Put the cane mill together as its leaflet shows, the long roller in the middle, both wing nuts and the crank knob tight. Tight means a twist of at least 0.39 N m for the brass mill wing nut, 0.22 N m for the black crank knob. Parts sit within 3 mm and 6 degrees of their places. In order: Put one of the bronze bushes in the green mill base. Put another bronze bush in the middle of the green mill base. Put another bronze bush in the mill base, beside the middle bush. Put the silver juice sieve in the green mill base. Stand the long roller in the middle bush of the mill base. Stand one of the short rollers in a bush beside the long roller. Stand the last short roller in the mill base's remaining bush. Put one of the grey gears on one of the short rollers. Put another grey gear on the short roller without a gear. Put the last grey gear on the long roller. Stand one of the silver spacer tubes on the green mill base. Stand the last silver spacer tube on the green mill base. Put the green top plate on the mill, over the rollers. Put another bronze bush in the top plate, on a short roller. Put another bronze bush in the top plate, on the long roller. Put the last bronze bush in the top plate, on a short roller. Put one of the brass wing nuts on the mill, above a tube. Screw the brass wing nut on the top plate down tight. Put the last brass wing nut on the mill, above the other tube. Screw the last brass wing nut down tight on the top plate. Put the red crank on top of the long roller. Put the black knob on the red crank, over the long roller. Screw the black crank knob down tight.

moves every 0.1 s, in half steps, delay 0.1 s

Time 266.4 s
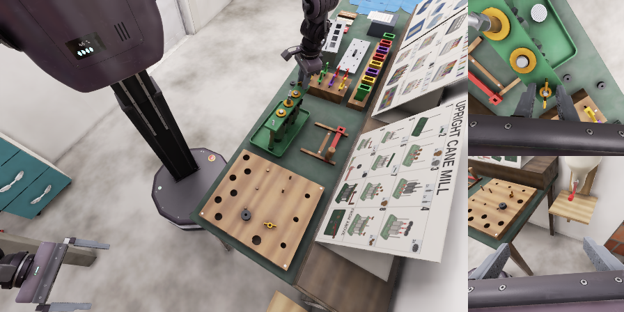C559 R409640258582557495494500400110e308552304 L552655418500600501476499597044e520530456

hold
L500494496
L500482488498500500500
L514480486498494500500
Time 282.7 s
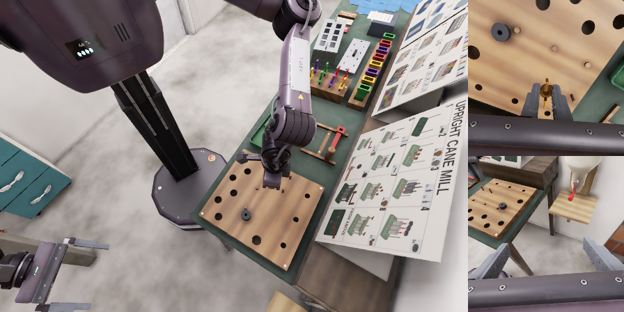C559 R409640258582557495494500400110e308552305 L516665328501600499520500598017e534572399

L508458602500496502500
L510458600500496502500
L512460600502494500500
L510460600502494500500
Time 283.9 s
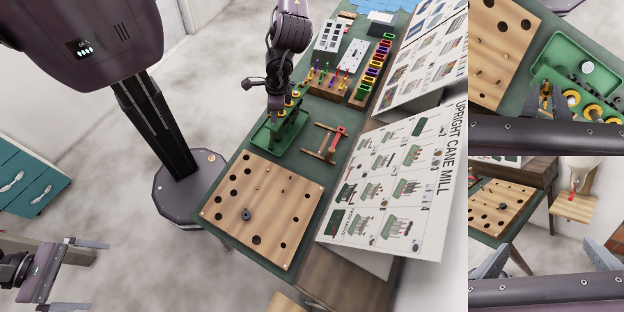C559 R409640258582557495494500400110e308552304 L521650374500600500512500599017e531550441

hold
hold
hold
L500500500
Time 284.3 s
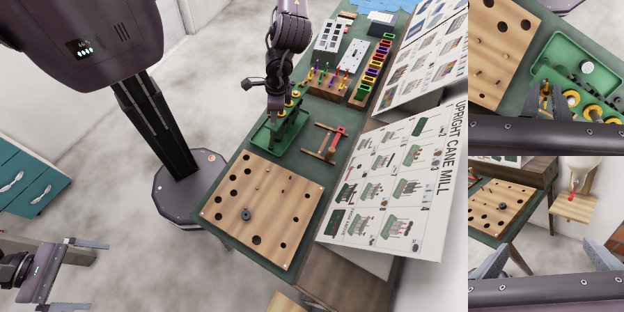C559 R409640258582557495494500400110e308552305 L521650374500600500512500599017e531550441

hold
L498500500
hold
hold
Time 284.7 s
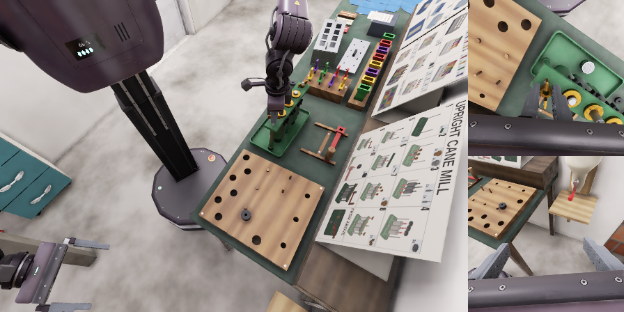C559 R409640258582557495494500400110e308552305 L521650374500600500512500599017e532551441

hold
L500502502
L500504502502498500500
L498506502
L498508502
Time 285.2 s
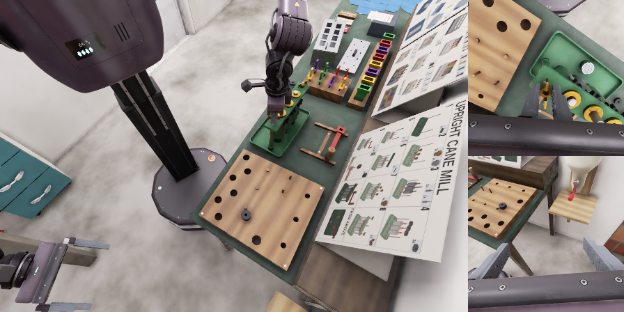C559 R409640258582557495494500400110e308552305 L521651374500600501511499599017e532551440

L500510502
L500508502
L500508502
L500508502
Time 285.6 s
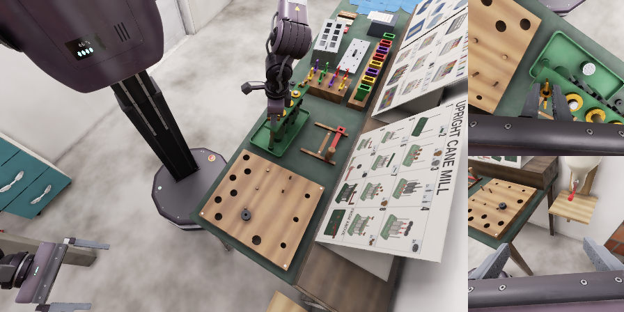C559 R409640258582557495494500400110e308552305 L521653374500600501511499599017e532552439

L498508502
L498510502
L500510502
L500508502
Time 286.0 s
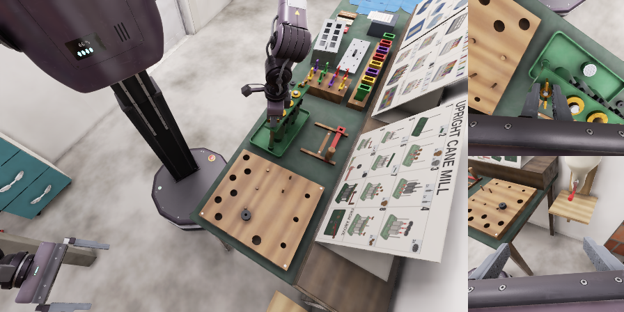C559 R409640258582557495494500400110e308552305 L520655374500600501511499599017e532553439

hold
L500500502
hold
hold
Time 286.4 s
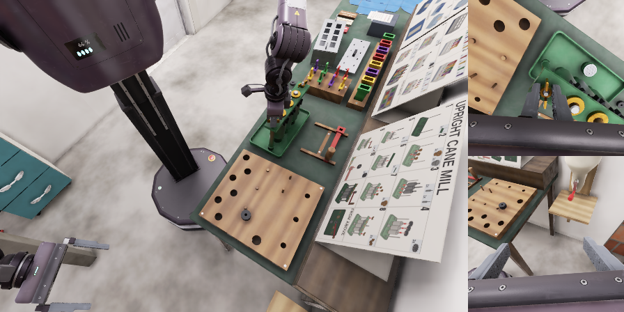C559 R409640258582557495494500400110e308552304 L520655374500600501511499599017e532553439

hold
hold
hold
L500500502498538500500
L500500502498578500500
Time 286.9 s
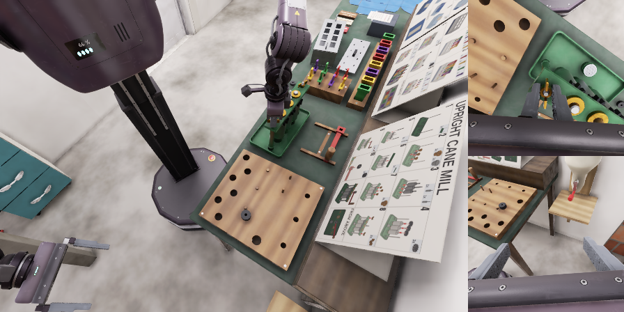C559 R409640258582557495494500400110e308552305 L521655374500600500522500597017e532552439

L500500502500592500500
L500500502500592500500
L500500502500590500500
L500500502500590500500
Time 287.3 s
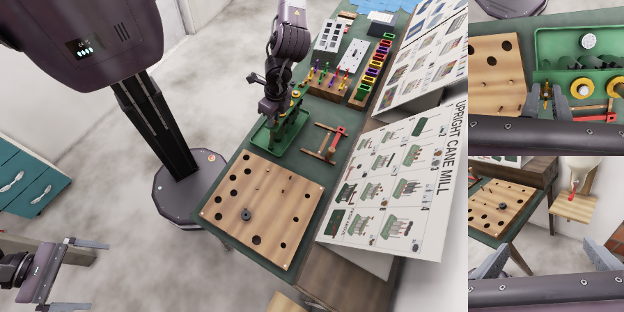C559 R409640258582557495494500400110e308552305 L521655374500600500580500560017e532552439

L500500502500592500500
L500500502500586500500
L500500502498552500500
L500498502498518500500
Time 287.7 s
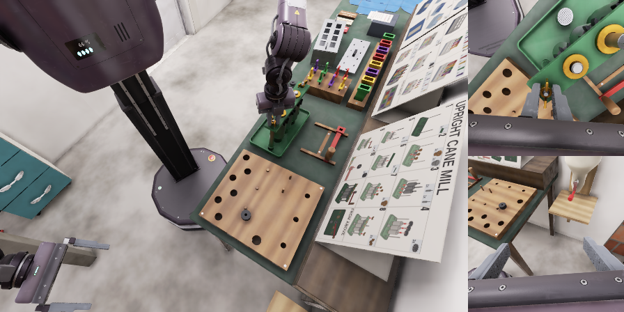C559 R409640258582557495494500400110e308552305 L521655374500600499600500508017e532552440

hold
hold
L500500500500500500532
hold
hold
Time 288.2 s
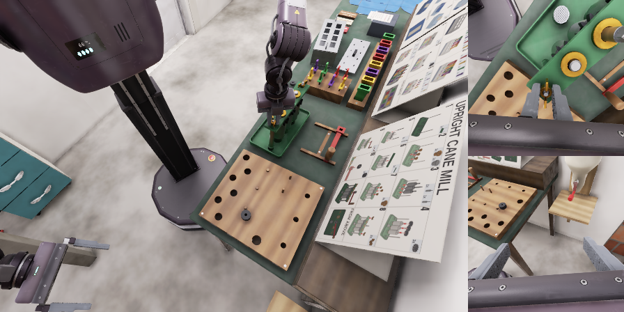C559 R409640258582557495494500400110e308552305 L521655374500600500600500506017e532552440

hold
L498498502
hold
hold
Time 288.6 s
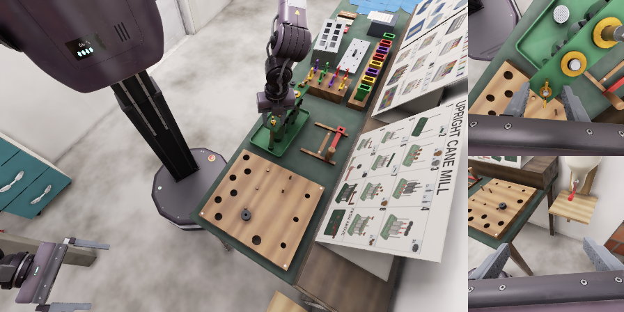C559 R409640258582557495494500400110e308552305 L521655374500600499600500506049e532552440

L490488502
L482480498502498500500
L482484476502488500500
L482494458500478500500
